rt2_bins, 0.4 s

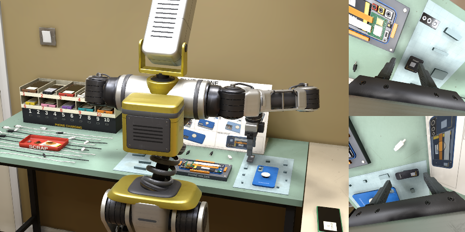R 440 -264 56, -1 0 -100, 100 -4 0, 85. L 355 56 57, 0 -1 -100, -16 99 0, 59. Base. Camera -1453 -405 871, 91 22 -34, 24 -97 1

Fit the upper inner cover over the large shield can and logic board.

0 128 128 128 128 128 128 57 137 150 126 129 128 94 119 128 128 128
